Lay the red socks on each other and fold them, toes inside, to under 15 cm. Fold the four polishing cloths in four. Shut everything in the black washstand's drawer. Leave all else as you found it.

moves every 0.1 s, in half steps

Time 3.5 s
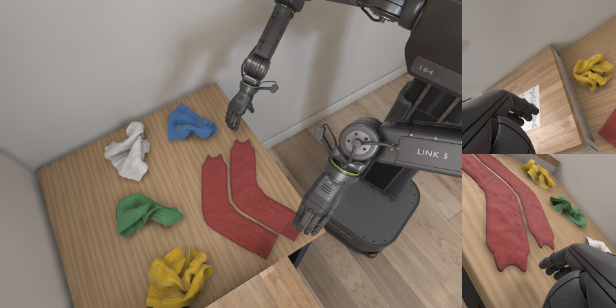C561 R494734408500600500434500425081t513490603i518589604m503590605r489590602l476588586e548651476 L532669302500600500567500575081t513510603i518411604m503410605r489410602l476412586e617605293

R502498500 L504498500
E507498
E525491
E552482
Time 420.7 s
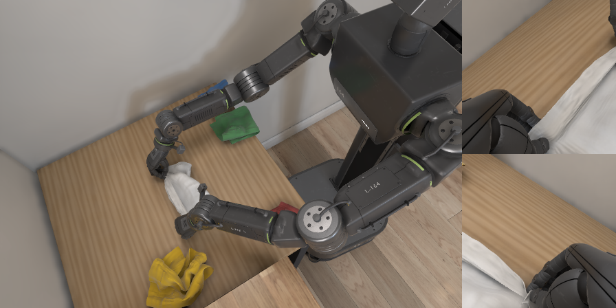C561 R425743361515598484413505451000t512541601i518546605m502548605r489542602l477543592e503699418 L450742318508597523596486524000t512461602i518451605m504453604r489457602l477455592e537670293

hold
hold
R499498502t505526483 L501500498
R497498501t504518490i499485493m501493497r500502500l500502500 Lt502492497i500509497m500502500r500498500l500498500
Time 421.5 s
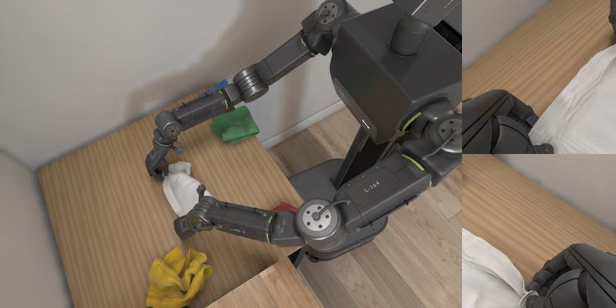C561 R424743361514598484413505451007t513531604i518550605m503550605r490549602l476550592e502698417 L449743317508597523596486524010t513471604i518449605m504449605r489450602l477448592e537671294

R499496497t500486502i499507500m500507500r500507500l499508500 L498496499t500509501i500494500m500494500r500493500l500493500
R497494497t500497500i500502500m500502500r500503501l501503500 L499494497t500503500i500498500m500498500r500497500l500497500
R493482495501500507500t500496500i500506500m500506500r500507500l500507500 L496484494497498507500t500504500i500495500m500495500r500494500l500495500e496486498
R492468494502500512500t500500499i500502500m500501500r500503500l501503500 L490470492494494515500t500501500i500499500m500499500r500498500l500498500
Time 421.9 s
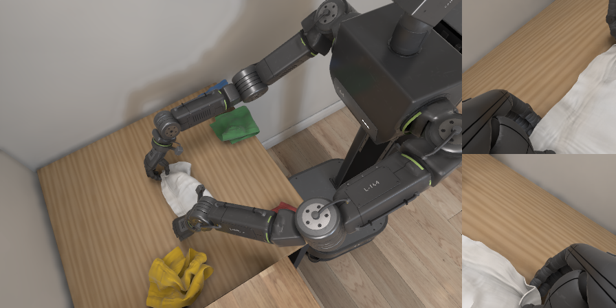C561 R422742361513598484413504451019t513523605i517555605m504555605r490555602l477557592e502697417 L448742317506597522596488525020t513477605i517445605m504444605r489444602l477443592e537670294

R490458494504500517500t500496500i500505500m500504500r500505500l500505500 L487458488490492520500t500504500i500496500m500496500r500496500l500496500
R491454496503500519500t500498500i500502500m500502500r500502500l500502500 L489454489489492521500t500502500i500498500m500498500r500498500l500498500
R496454498505500515500t500494500i500506500m500506500r500506500l500506500 L496454494487490516500t500506500i500494500m500494500r500494500l500494500
R506454502506500511500t500498500i500502500m500502500r500502500l500502500 L503454503487488510500t500502500i500498500m500498500r500498500l500498500
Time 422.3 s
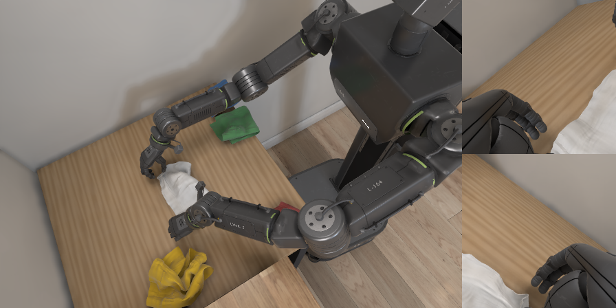C561 R421735360504599486413497451028t512519604i517560605m504559605r490560602l477562592e502697418 L446735315496599516595499530028t513481605i517440605m504440605r489440602l477438592e537665291

R510454506508500508500t500493500i500507500m500507500r500507500l500507500 L508454508485488505500t500507500i500494500m500494500r500494500l500494500
R516458509508500506500t500498500i500502500m500502500r500502500l500502500 L513458512486488503500t500502500i500499500m500499500r500499500l500499500
R522470509t500493500i500507500m500507500r500507500l500507500 L518468514488490502500t500507500i500494500m500493500r500494500l500493500
R530484512506500502500t500498500i500501500m500501500r500502500l500501500 L525484519491490501500t500501500i500499500m500499500r500499500l500499500
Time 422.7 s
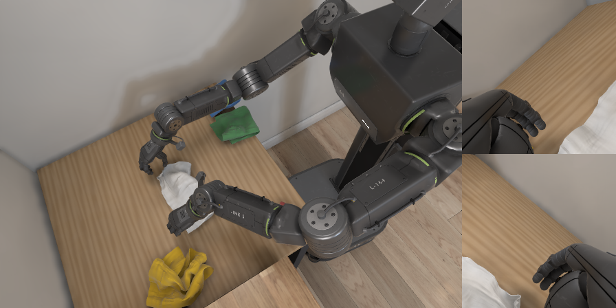C561 R423729361501600490413496451038t512514604i517565605m504565605r490565602l477567592e502698420 L448729317493599509593503536037t512486605i517436605m504436606r489435602l477433592e537660290

R533496514t500493500i500506500m500507500r500507500l500506500 L530494521494492500500t500506500i500493500m500493500r500493500l500494500
R535500514504500502500t500498500i500501500m500502500r500501500l500502500 L531500524494494498500t500501500i500498500m500499500r500498500l500499500
R536502513t500493500i500507500m500507500r500506500l500507500 L533502525496494498500t500507500i500493500m500494500r500493500l500493500e500492500
R536502513502500501500t500498500i500502500m500501500r500501500l500501500 L533502525496494498500t500502500i500499500m500499500r500499500l500498500
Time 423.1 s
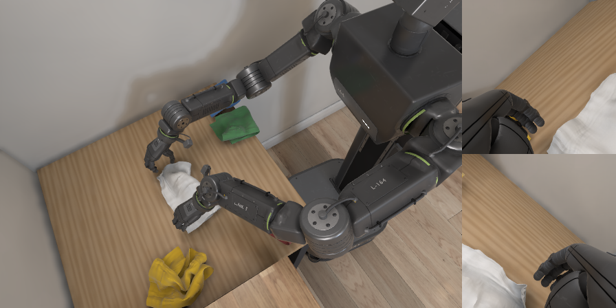C561 R428729363500600492413496451048t512509604i517570605m504570605r489570602l476573592e505702424 L452729320493600505592504539046t512490605i517431606m504431606r489430602l476428592e537659289

R535502515502500501500t500493500i500507500m500506500r500507500l500505499 L533502525496494498500t500507500i500494500m500494500r500494500l501496500
R533502514504500502500t500490500i500510500m500510500r500510500l500507497 L532502522496494498500t500510500i500490500m500490500r500490500l500493497
R524502510r500510500l500507497 L524500516496496498500t500511500i500489500m500489500r500490500l500491497
R516500504l500506498 Lr500493500
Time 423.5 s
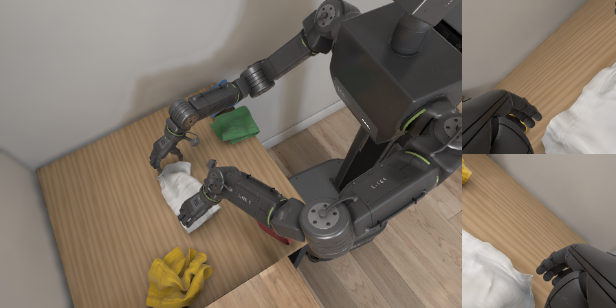C561 R432730365500600494413497451067t512500605i518580606m503579606r489580602l477577591e508705427 L457729323494600503591504542067t512500605i518421606m503421606r489421602l477420590e537658289

Rl500505498 Ll500498499
R504498500 Ll500499500
hold
Ll500499500
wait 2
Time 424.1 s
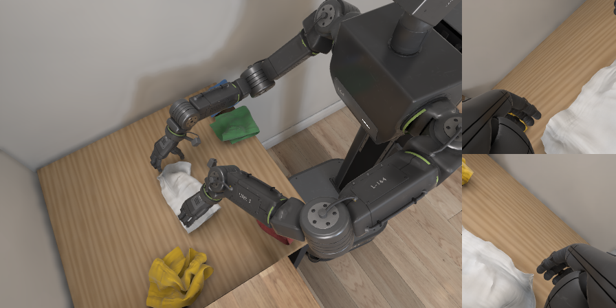C561 R433730365500600494413497451069t512498604i518580605m503580605r489581602l477581589e508705428 L457730324494600503591504542070t512502605i518419606m503419606r489419602l477418589e537658289

hold
R503498499
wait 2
R505518498502502501500i500499500m500499500r500499500 L505518504499496497500t500498500i500501500
R510536498506506502500t501502500i500498500m500498500r500498500l500499501 L507538509495492496500t501493501i500503501m500502500r500501500l500501500
R512554498507508503500t501506501m500499500 L508554512493488495500t500498500i500501500m500501500
R513558499507508503500t500501500m500499500 L508560512493488495500t500491501i500504501m500503500
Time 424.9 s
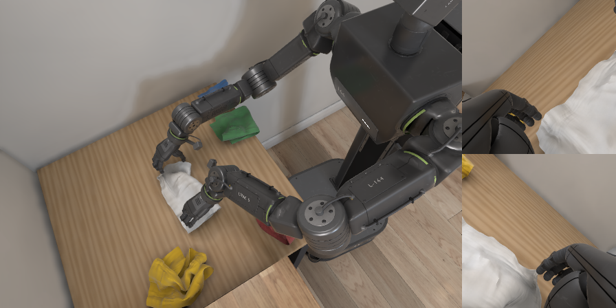C561 R433734365499600496412497453066t513500605i517579605m503579605r489579602l477580590e510706427 L457734325496600501589503545065t513498605i518421606m503420606r489420602l477420589e536661292

R512554498506506502500 L506554507t500501500i500498500m500500499
R507546499 L505546504496494498500t500503499i500499499e490526528
R504540500 L504540502m500499500
R502534501 L504536502
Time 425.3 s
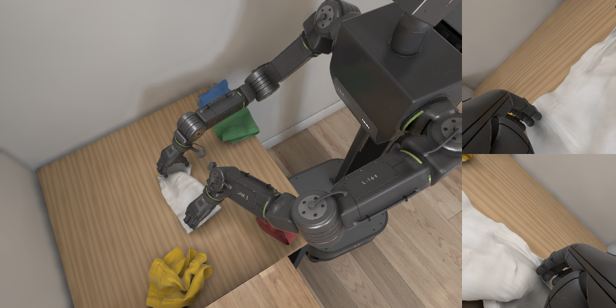C561 R434742365498600498411497455066t512500605i517578605m503579605r489579602l477580590e512709426 L458742325498600499587503549065t513499605i518421606m503421605r489420602l477420589e535666296

R500524504502496501500 L504526500500500500500
R499512508499492502500 L503514497500502500500
R498506514500488500500 L506508496
R496506516500486500500 L504508495
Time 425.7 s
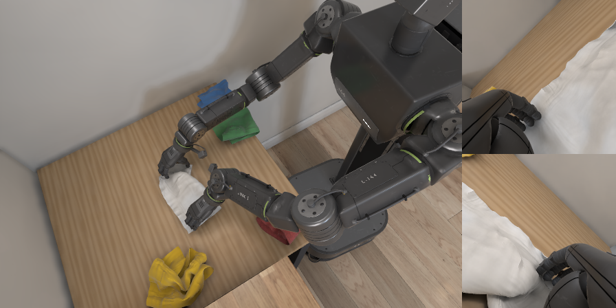C561 R434745366498600498412497453067t513499604i517578605m503579605r489579602l477580590e512709427 L458745325498600499587502548067t513500604i518420605m503420605r489420602l477420589e535667297

R493506517500486500500t499501500 L504508495500504500500t499501500
R493506517500486500500 L505508493t498502500
R493506517500486500500t498502500
R495506517500486500500t497502500 L505508493
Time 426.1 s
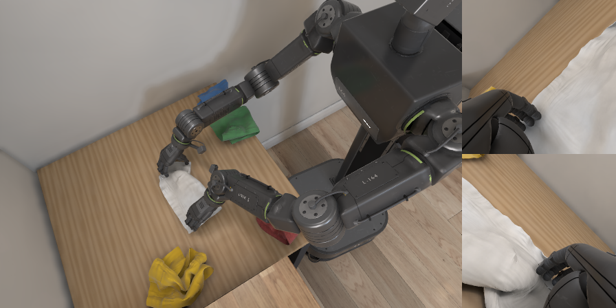C561 R433745368498600498416497446067t514499604i517578605m504579605r489579602l477580590e511708429 L458745325498600499588502547068t514501604i518420605m504421605r489420602l477420589e535667296

R495506517500486500500 L505508493497502501500t497501500
R495506517500486500500 L505508493497504501500
Rt496502500 Lm499499500
Rm499499500 Lt496499501
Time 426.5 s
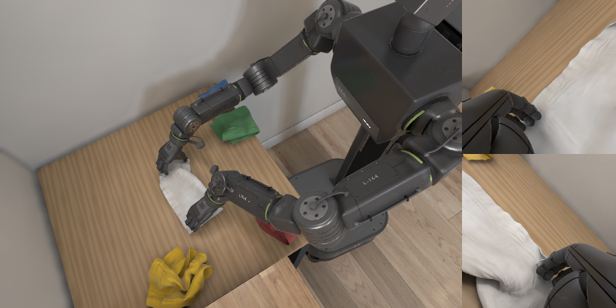C561 R433745370498600498420497440066t514500604i517578605m504579605r489579602l477580590e510707431 L459745324498600499589502546070t514503604i518420605m504421605r489420602l477420589e535667295

Lt496498501
hold
Rm499499500 Lt495498500
L503508497499500502500t498497500i500503500m500501500r500504500l500503502
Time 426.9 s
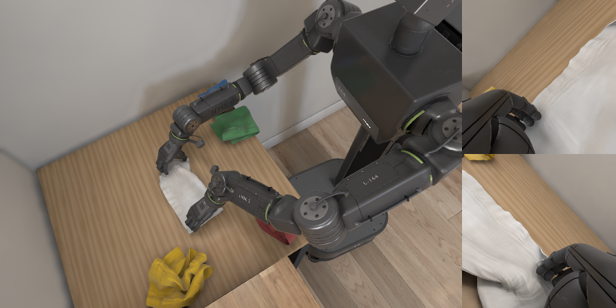C561 R432745371498600498420497440066t513500604i518578605m503579605r489579602l477580590e510706431 L459745324498600499589502546069t514502605i518420605m503420605r489420602l477420589e535667295

Lt499492501i500506501m500503500r500507500l500505502
Lt499486501i500509501m500504500l500505502
R498506504499494502500t497501501 L503508497499502502500t499488501i500506501m500504500r500504500l500504501
R498506506499488502500 L503508497499504502500t499492501i500502500m500502500
